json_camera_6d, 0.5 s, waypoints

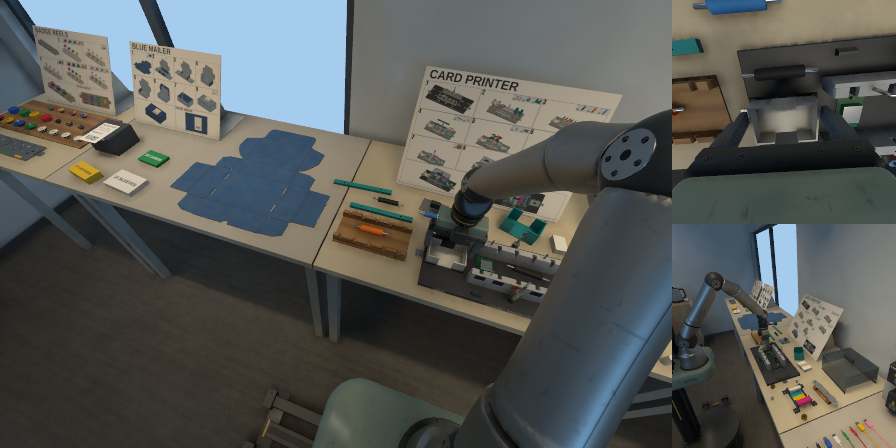R 300 62 759, 0 64 77, 94 26 -21, 104. Base. Head 20 51. Camera 672, 0 -64 -77
{"arm": {"position": [0.300, 0.062, 0.759], "rotation": [0.335, -0.727, 0.600, 0.942, 0.258, -0.214], "gripper": 0.104}, "base": [0.000, 0.000, 0.000], "head": [0.344, 0.882]}

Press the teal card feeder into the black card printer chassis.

{"arm": {"position": [0.309, 0.028, 0.723], "rotation": [0.335, -0.726, 0.600, 0.942, 0.258, -0.214], "gripper": 0.104}, "base": [0.000, 0.000, 0.000], "head": [0.344, 0.882]}
